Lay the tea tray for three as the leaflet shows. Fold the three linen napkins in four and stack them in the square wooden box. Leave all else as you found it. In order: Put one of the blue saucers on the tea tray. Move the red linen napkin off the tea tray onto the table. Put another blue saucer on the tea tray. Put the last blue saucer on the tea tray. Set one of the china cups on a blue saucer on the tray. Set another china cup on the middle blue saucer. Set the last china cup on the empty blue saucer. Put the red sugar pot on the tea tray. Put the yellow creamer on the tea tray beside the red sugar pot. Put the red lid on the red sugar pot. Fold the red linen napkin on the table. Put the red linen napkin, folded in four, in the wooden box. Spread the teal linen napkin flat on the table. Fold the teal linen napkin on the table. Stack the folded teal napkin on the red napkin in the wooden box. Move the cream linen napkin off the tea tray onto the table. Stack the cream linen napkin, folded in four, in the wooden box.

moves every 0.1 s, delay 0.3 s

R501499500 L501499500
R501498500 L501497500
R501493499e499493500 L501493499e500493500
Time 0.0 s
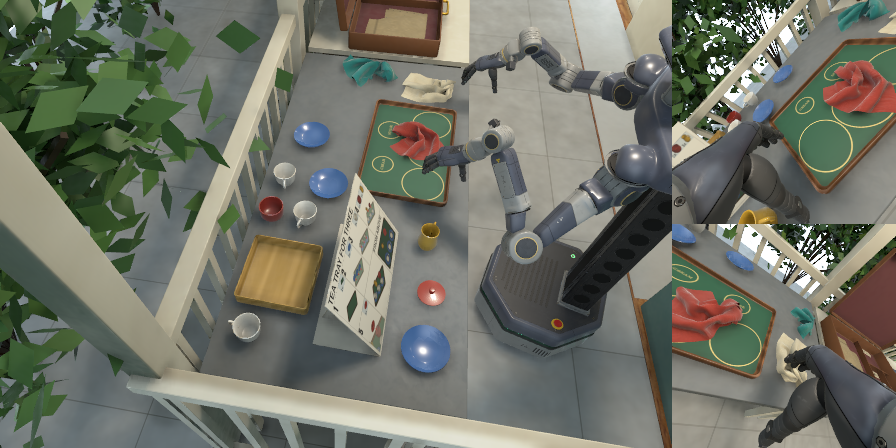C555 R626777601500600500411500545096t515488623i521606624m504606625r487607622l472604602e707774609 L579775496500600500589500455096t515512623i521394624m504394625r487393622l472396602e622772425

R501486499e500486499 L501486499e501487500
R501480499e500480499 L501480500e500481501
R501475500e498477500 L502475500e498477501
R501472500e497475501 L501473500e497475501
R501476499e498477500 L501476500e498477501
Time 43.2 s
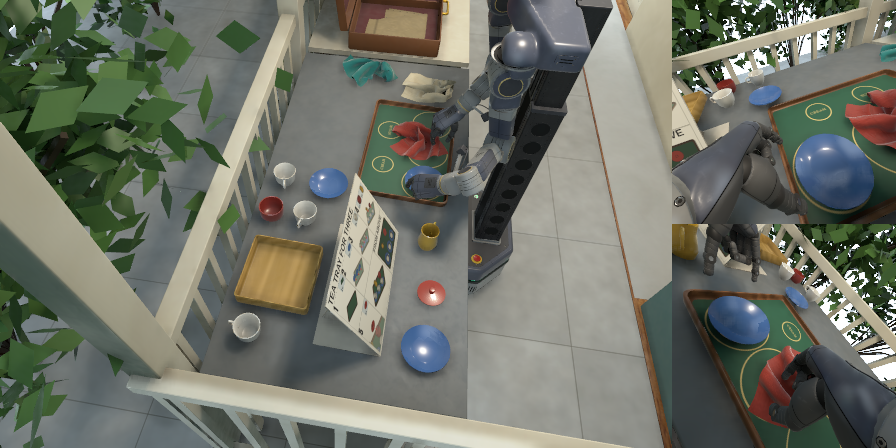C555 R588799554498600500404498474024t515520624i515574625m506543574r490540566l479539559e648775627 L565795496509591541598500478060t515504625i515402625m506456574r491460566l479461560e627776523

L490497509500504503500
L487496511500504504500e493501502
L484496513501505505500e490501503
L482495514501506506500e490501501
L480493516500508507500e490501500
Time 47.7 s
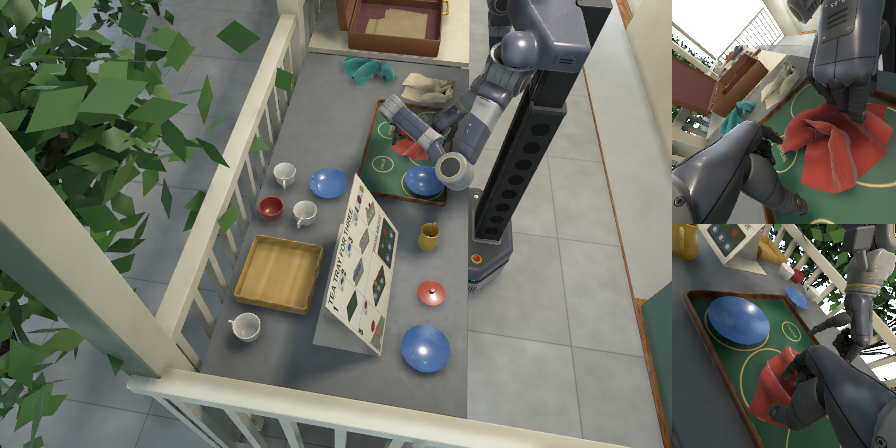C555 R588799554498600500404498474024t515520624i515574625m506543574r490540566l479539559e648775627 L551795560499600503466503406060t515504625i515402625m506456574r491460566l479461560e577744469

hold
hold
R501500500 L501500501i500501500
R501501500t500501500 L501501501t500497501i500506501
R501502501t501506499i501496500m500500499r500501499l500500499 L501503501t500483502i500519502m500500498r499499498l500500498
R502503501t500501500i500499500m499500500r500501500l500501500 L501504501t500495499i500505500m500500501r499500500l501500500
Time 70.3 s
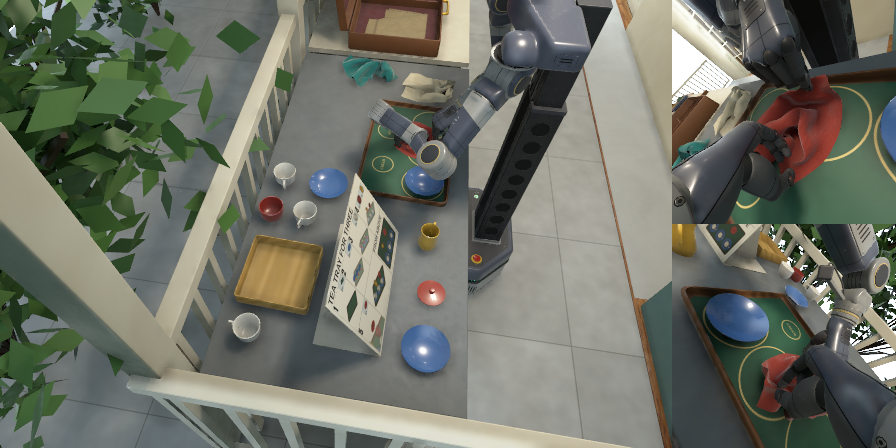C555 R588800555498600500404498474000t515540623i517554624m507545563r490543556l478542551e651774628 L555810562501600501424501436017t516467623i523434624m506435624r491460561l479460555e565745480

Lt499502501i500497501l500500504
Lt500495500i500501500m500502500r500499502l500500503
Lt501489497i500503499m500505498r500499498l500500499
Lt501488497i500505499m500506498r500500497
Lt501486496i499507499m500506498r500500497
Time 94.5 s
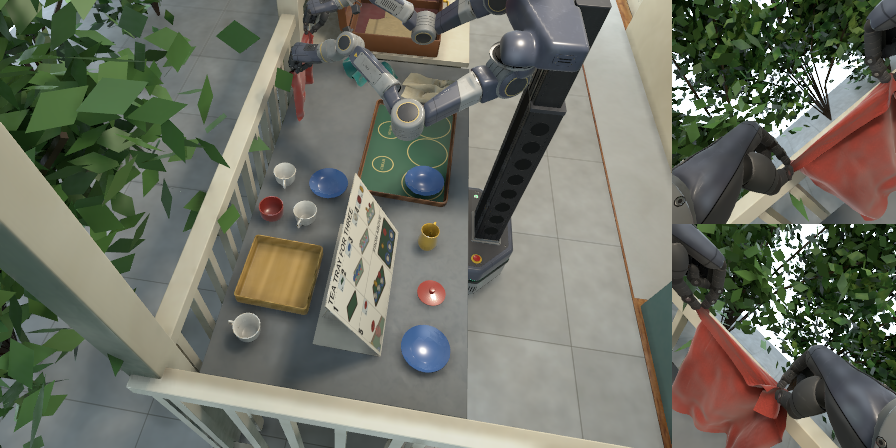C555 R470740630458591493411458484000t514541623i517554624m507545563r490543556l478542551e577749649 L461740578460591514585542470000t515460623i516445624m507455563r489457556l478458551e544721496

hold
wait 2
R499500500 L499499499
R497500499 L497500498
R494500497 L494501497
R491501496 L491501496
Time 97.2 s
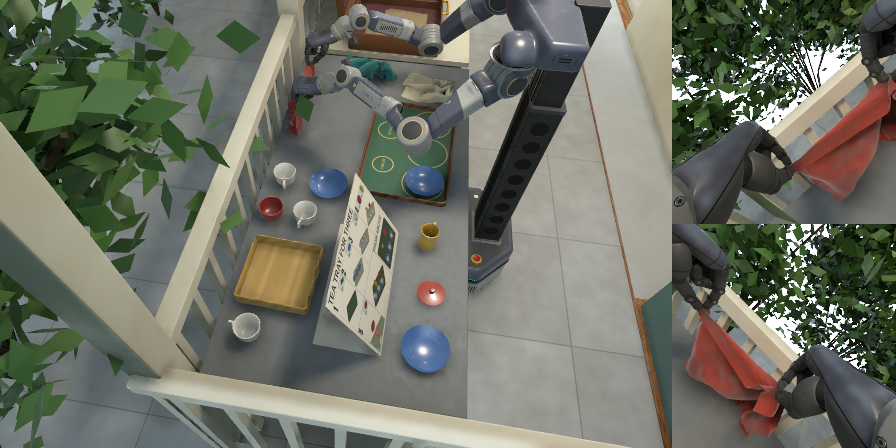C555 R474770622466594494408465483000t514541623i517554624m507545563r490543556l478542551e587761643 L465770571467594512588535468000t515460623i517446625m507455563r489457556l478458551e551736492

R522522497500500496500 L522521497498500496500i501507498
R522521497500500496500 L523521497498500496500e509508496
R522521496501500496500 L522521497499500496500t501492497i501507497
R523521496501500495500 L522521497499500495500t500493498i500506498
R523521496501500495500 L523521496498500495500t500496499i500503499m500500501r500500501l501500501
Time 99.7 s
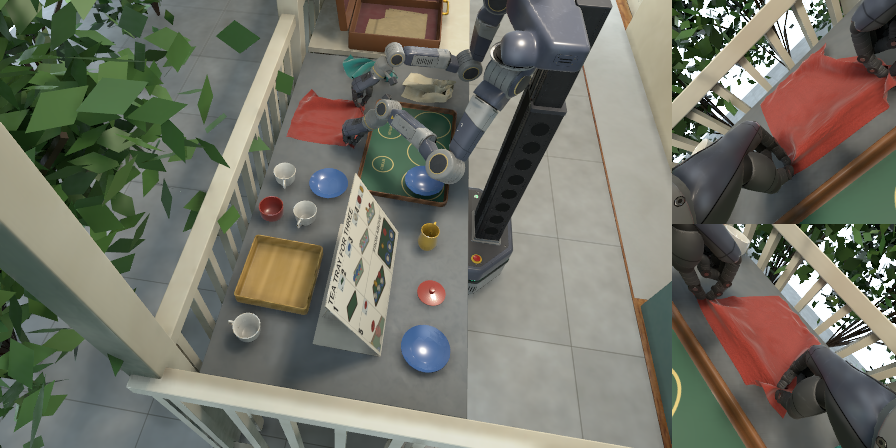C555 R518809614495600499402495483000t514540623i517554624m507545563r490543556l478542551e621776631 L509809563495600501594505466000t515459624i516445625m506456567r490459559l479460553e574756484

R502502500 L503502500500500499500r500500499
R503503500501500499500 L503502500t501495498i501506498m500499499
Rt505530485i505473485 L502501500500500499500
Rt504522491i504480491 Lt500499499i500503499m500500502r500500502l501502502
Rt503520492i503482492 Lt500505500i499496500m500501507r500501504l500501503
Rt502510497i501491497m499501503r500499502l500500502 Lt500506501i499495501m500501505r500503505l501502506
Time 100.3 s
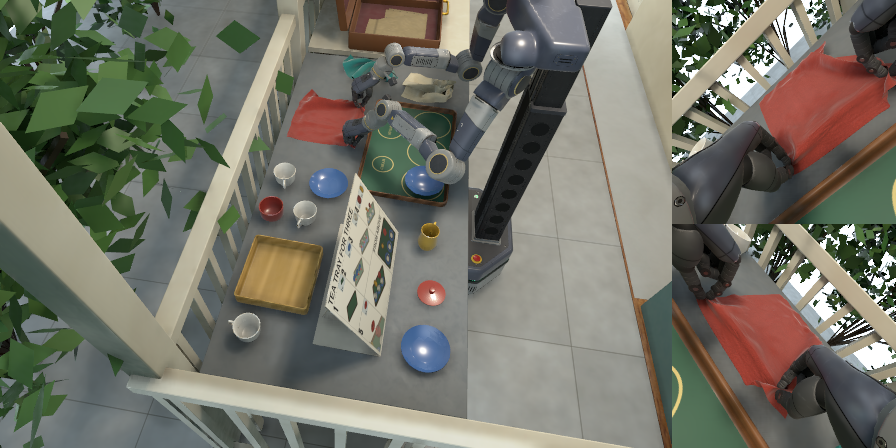C555 R518810614496600500402496483000t514540623i517554624m507545563r490543556l478542551e621776631 L509810563496600501594504466000t515459624i517445625m506455565r490458558l478459553e575756484

Rt502498500i500501500m500497507r500498507l501497505 Lt500506501i499494501r500503504l500501505
Rt501494501i499505501m500498510r500498506l501497507 Li499497501m500500502r500501503
Rt501493501i499506501
Rm500501504r500500502l500500504 Lm500500502r500499501
Rt500495500i499505500m499500502r500500502l500500502 Lt500504500i500497500m500500502r500499501
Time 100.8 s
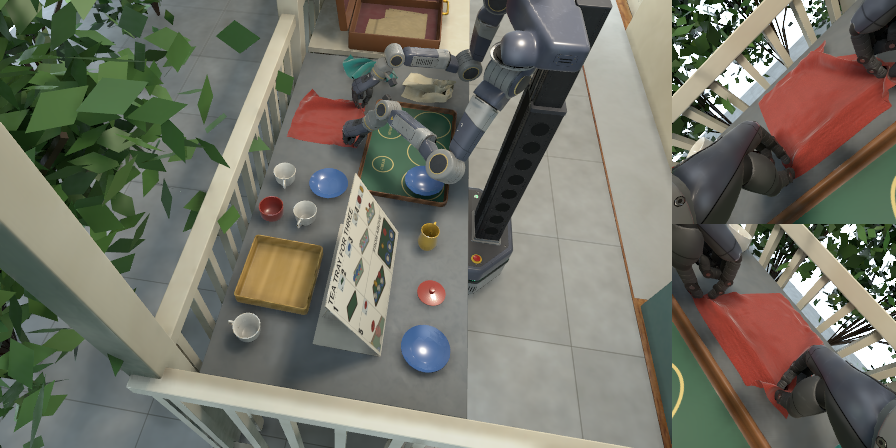C555 R519810614496600500402496483000t514539624i516555624m507544568r490541560l478540554e621776631 L510810563497600501594503466002t515465624i516441625m506456571r490461564l479461559e574756484

Rr500500502 Lr500499501
Rm500500501r500500502 Lt500503500
Rr500500502 L501500500r500500501
Rt500496500i500504500 Lt500503500i499496500
hold
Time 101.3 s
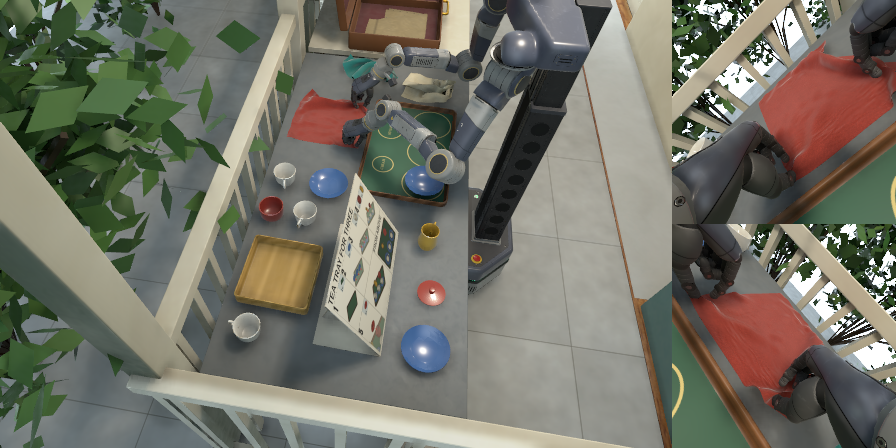C555 R519810614496600500402496483007t515531624i515562625m506543574r490540564l478539559e621776631 L510810563497600501594504466007t515469624i516438626m506456574r490460565l478461559e574756484

Lt500503500
hold
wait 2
Rt500496500i499504500 Lt500504500i500496500
hold
Rt500497500i500503500 Lt500503500
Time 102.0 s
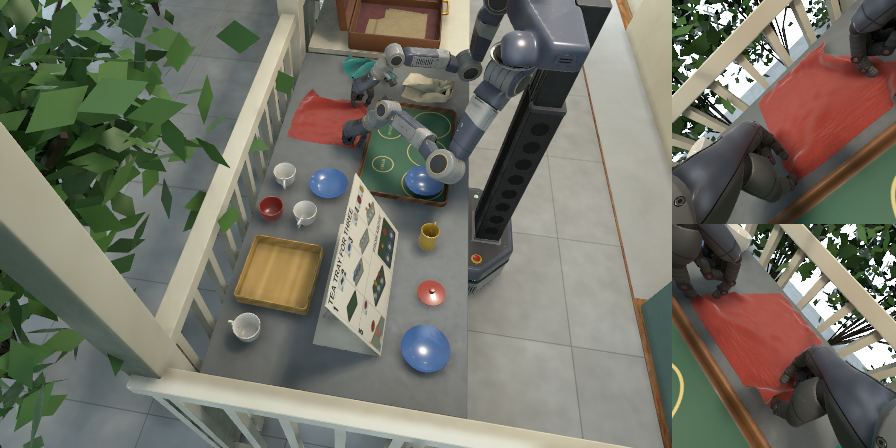C555 R519810614496600500402496483013t515527624i515566625m507544575r490540566l479539560e621776631 L510810563497600501594504466013t515473624i515434626m506456574r490460566l478461559e574756484

hold
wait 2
Rt500496500i499504500 Lt500504500i500496500
hold
Rt500497500i500503500
hold
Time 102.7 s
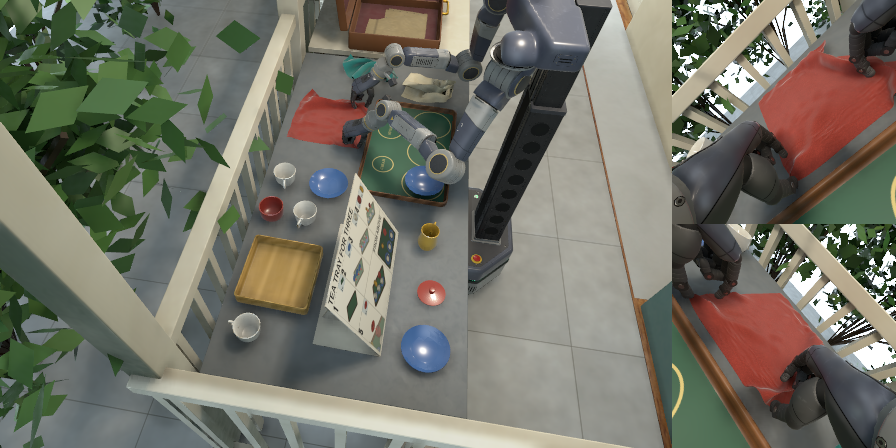C555 R519810614496600500402496483019t515523624i515570625m507544575r490540566l479539560e621776631 L510810563497600501594504466019t515477624i515430626m506456574r490460566l478461559e574756484

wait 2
R501499500t501497500i500503500 L501498500t501503500i500497500
R501496500 L501496500e495496499
R501493500t500495500i500505500 L501493500t500505500i500495500
R501491500 L501491501
R501491500t500496500i500504500 L501491500t500504500i500496500
R501492500 L501493500
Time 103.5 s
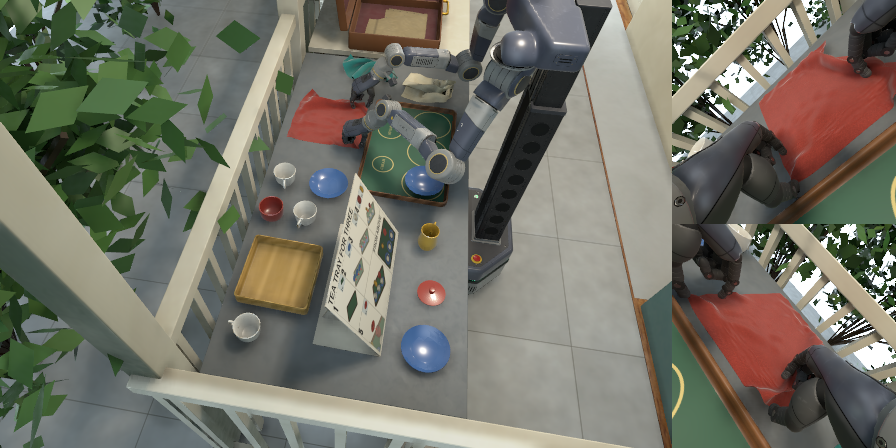C555 R519809614496600500402496483027t515518624i515576625m507544574r490540566l479539560e621777631 L510809563497600501594504466027t515482624i515424626m506456574r490460566l478461559e573755483

R501495500 L501495500
hold
hold
hold
hold
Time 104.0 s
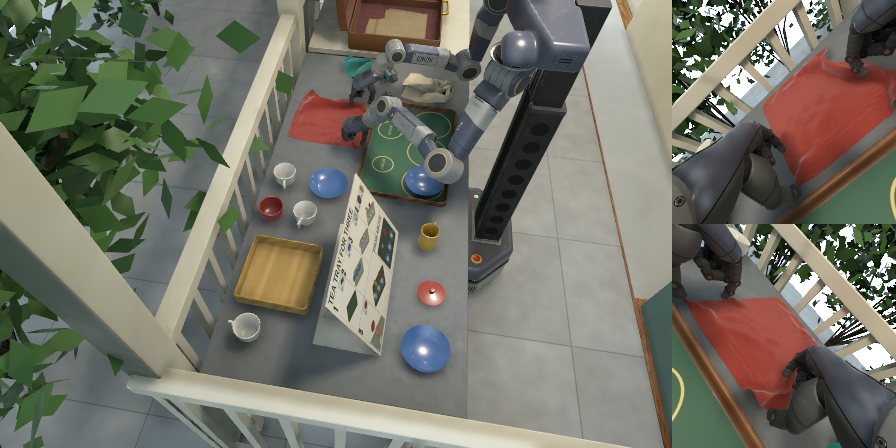C555 R519806614496600500402496483034t515514624i515580625m507544574r490540566l479539560e620776631 L510806563497600501594504466034t515487624i515420626m506456574r490460566l478461559e573754483

R500494498t500498500i500502500 L500494497500498500500t500502500i500498500
R499487495t500496500i500503500 L499487492500496500500t500504500i500496500
R498479491t500493500i500507500 L497479486500493500500t500507500i500493500
R496473486499499500500t500497500i500503500e481495509 L496473481500490500500t500504500i500497500
R492475480497499499500t500493500i500507500 L495475475500488500500t500507500i500494500
R488482475496500498500 L494482470501488500500e507495488
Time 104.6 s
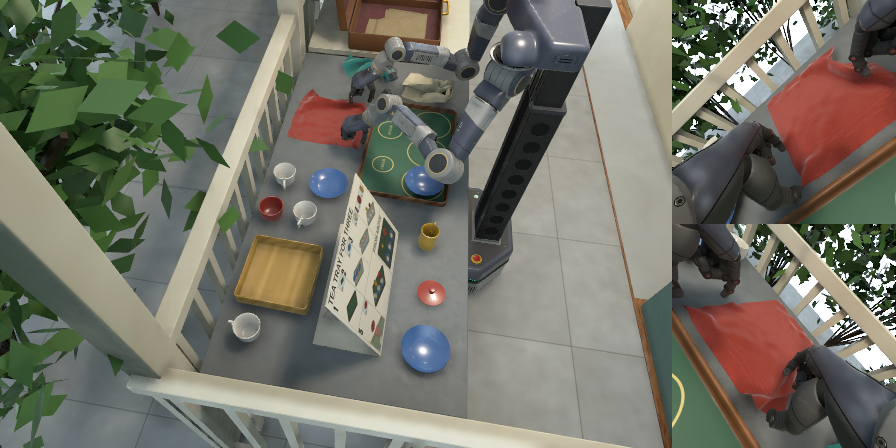C555 R518801612496600500402496483039t515510624i515584625m507544574r490540566l479539560e617776632 L509801560497600501596504472039t515490624i515416626m506456574r490460566l478461559e573754482

R484491468494500498500i500504500 L493491466503489500500e512497486
R481498464493500498500 L492498462503489500500t500501500e517500486
R479501462492500498500 L492501461503490499500e518501488
R479502462491500499500 L492502461503490499500e518500489
R479502463491500499500 L492502462503490500500e517500490
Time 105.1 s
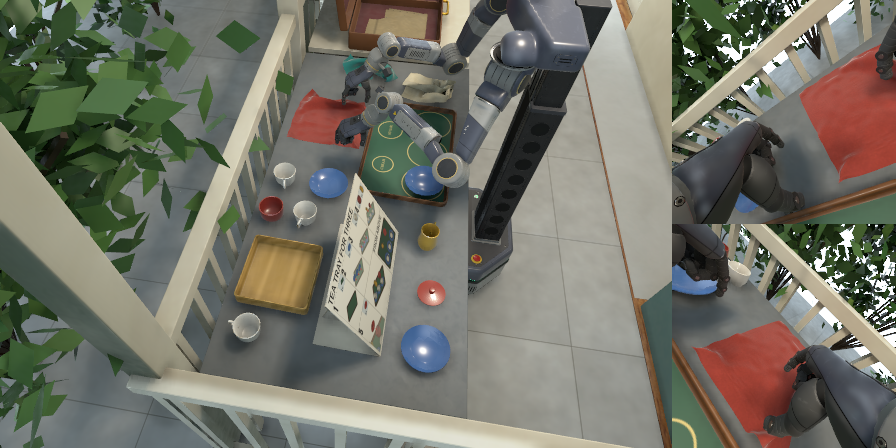C555 R509793594500599489402498482049t515503624i515590625m507544574r490540566l479539560e603771635 L504793540496600505600504496049t515497624i515410626m506456574r490460566l478461559e579752475

R479502463492500498500 L492502462503490500500e515500492
R479502463492500498500 L492502462503490500500e514499493
R479503463491500499500 L492502462503490500500e512499493
R479503463491500499500 L492502462503490500500e510499494
R479502463491501498500 L493502462503490500500e508498495
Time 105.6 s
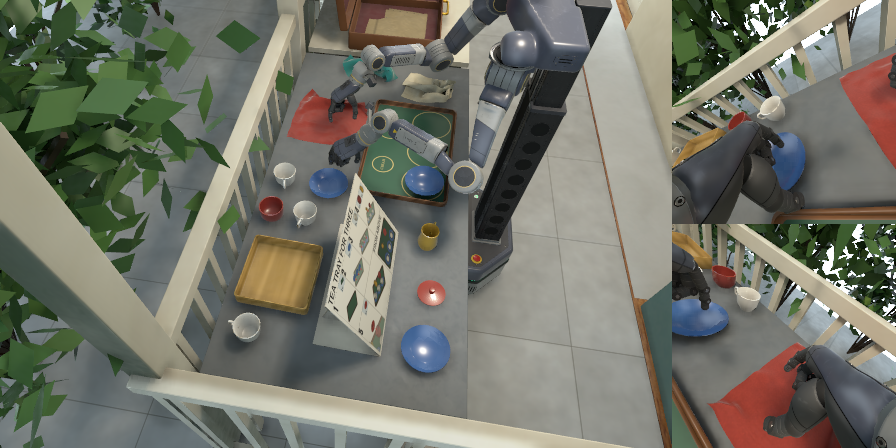C555 R496794573504597474402499482049t515503624i515590625m507544574r490540566l479539560e588764630 L498794519496599510599502515049t515497624i515410626m506456574r490460566l478461559e588752469

R480501465492501499500 L493501464503491500500
R482502469493500499500 L494501467503492500500
R487502477494500499500 L496501476502494500500
R492501486 L498500485501495500500
R497500495498500501500 L499499494
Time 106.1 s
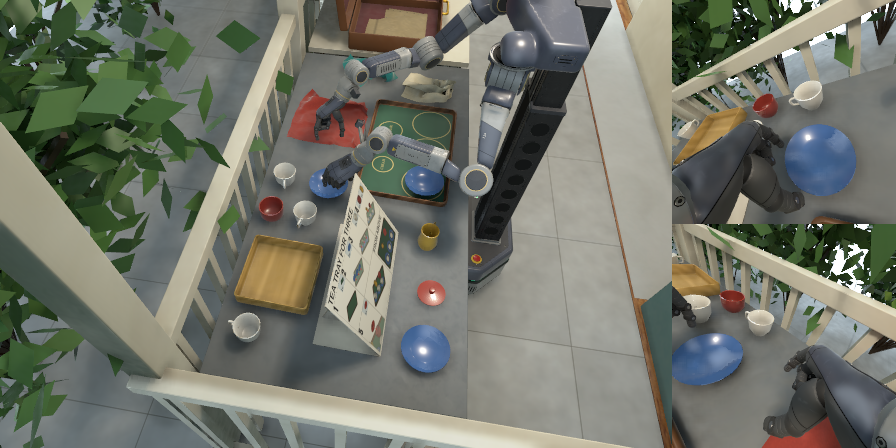C555 R485796554508592462402501482049t515503624i515590625m507544574r490540566l479539560e576753619 L494796501495599515595501530049t515497624i515410626m506456574r490460566l478461559e593751467

hold
hold
R501499501
hold
R501502500 L501502501
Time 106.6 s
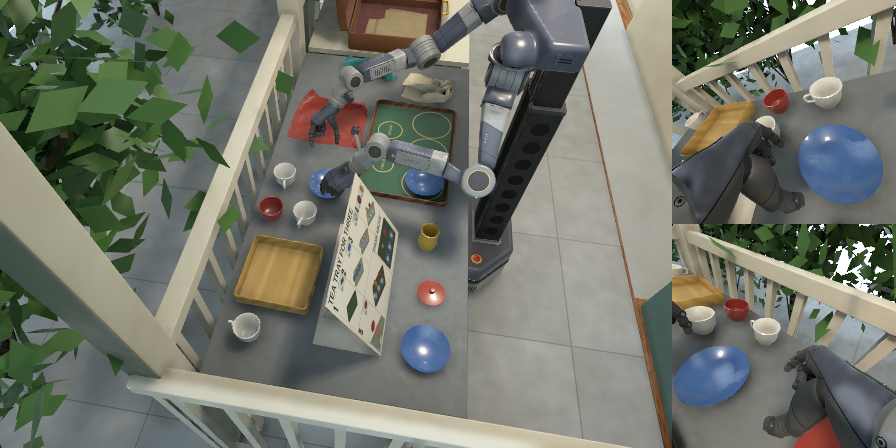C555 R483796550507590458402500482049t515503624i515590625m507544574r490540566l479539560e574751615 L493796497494599516594500535049t515497624i515410626m506456574r490460566l478461559e594751466

R501505501 L501506501
R501509501 L501512502
R502513501 L501516502e500504503
R502516500 L501519502e500504503
R501517500 L501520501
R501515500 L501519502
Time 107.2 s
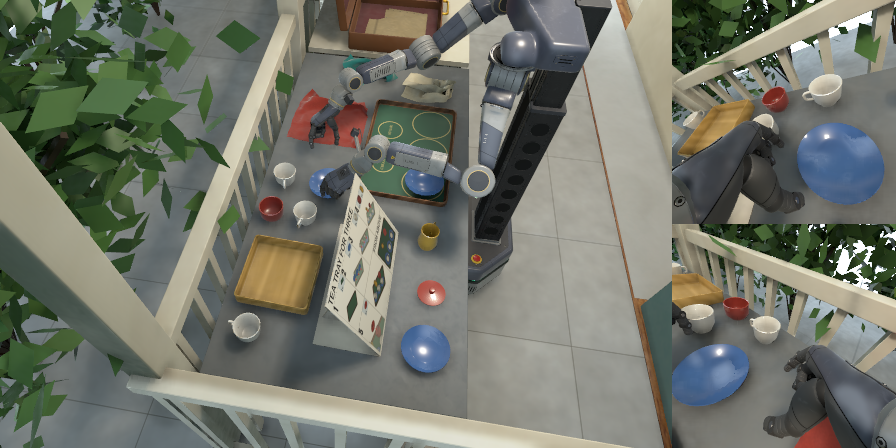C555 R483800550507591458402500482049t515503624i515590625m507544574r490540566l479539560e574751615 L493800497494599516594500535049t515497624i515410626m506456574r490460566l478461559e594753468

R501514500 L501516504
R502512500 L500509505501500501500
R502509501 L499504508502500501500
R502506501 L498501509503501501500
R501503501 L498500511503502501500
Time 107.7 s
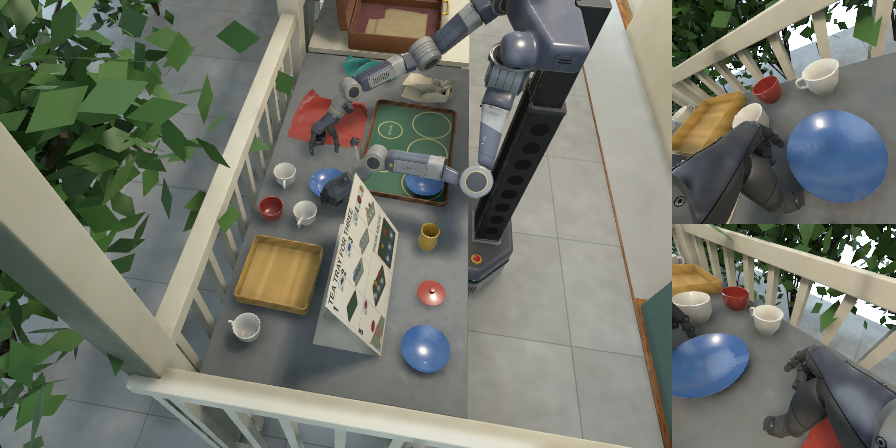C555 R483809550507591458402500482049t515503624i515590625m507544574r490540566l479539560e574750612 L492810498494598516594500534049t515497624i515410626m506456574r490460566l478461559e595756471

L498499513505504502500
R502499500 L498499515506505502500t500499500i500499500
L499499514506504502500t500493500i500505500m500500499r500500499l501500499
R502499500 L499499515506504502500t501488500i501511500m500500497r500500497l501500497e497497499
L499499515506505502500t501486500i501514500
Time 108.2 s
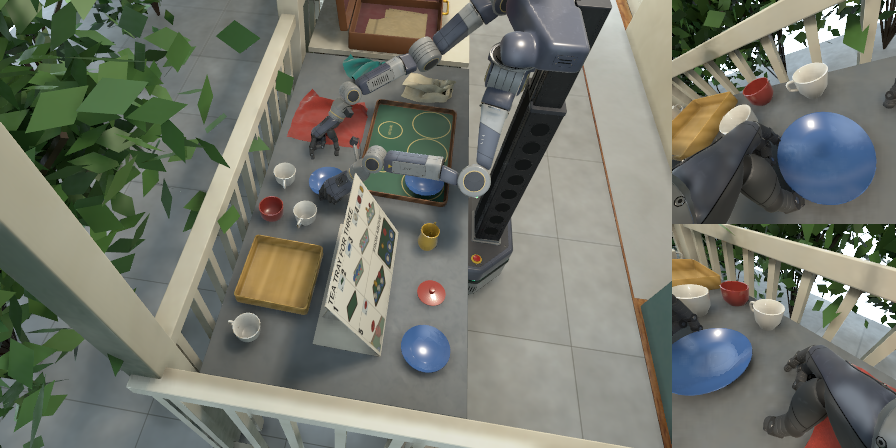C555 R483811550507591458402500482049t515503624i515590625m507544574r490540566l479539560e573750611 L491811504493597524595500530049t515497624i515409626m506456574r490460566l478461559e594757472

R502499500 L499500515506505502500t500494500i500507500m500500497r500500497
R502499499 L499500514507504502500t500502500i500499500m500500497r500500497l501499498
L499500513506504502500t500506500i500495500m500500497l501499498
L499500510504503501500t500507500i500494500m500500497r500500497l500499498
L500500507502502501500t500506500i500495500r500499499
